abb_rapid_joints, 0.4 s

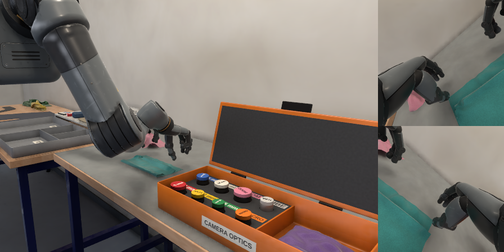R joints 10 29 -50 99 -16 -53 62, 544 -81 64, 21 2 -98, 97 10 21, 41, tips 17 18 124, 26 75 125, 6 75 125, -13 40 67. L joints 63 54 -112 102 -10 -48 122, 553 122 65, 21 -3 -98, -97 12 -21, 40, tips 17 -18 123, 26 -75 124, 6 -75 124, -13 -40 66. Torso joints 821. Camera -159 -885 397, 67 71 -21, 73 -68 0
T_ROB_R: MoveAbsJ [10.4,28.9,-50.1,99.2,-16.0,-52.8,62.5], vmax, fine, tool0;
T_ROB_R: g_MoveTo 40.6;
T_ROB_R: Set_thumb [16.7,17.9,123.6];
T_ROB_R: Set_index [26.1,74.9,125.2];
T_ROB_R: Set_middle [5.6,75.1,124.8];
T_ROB_R: Set_ring [-13.1,40.3,66.7];
T_ROB_L: MoveAbsJ [62.9,54.4,-112.5,102.0,-10.4,-47.8,122.1], vmax, fine, tool0;
T_ROB_L: g_MoveTo 40.3;
T_ROB_L: Set_thumb [16.7,-18.2,123.5];
T_ROB_L: Set_index [26.1,-75.3,124.4];
T_ROB_L: Set_middle [5.6,-74.8,124.3];
T_ROB_L: Set_ring [-13.1,-40.2,66.4];
Set_torso [820.6];

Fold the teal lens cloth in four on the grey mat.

T_ROB_R: MoveAbsJ [7.4,27.8,-52.6,100.2,-22.9,-53.4,66.2], vmax, fine, tool0;
T_ROB_R: g_MoveTo 40.9;
T_ROB_R: Set_thumb [16.9,17.8,123.6];
T_ROB_R: Set_index [25.7,74.9,125.2];
T_ROB_R: Set_middle [5.6,75.7,124.9];
T_ROB_R: Set_ring [-13.5,40.2,66.4];
T_ROB_L: MoveAbsJ [60.0,52.4,-112.5,103.8,-13.9,-53.3,123.6], vmax, fine, tool0;
T_ROB_L: Set_thumb [16.9,-17.4,124.0];
T_ROB_L: Set_index [26.0,-75.4,124.4];
T_ROB_L: Set_middle [5.6,-74.2,124.4];
T_ROB_L: Set_ring [-13.3,-40.2,66.5];
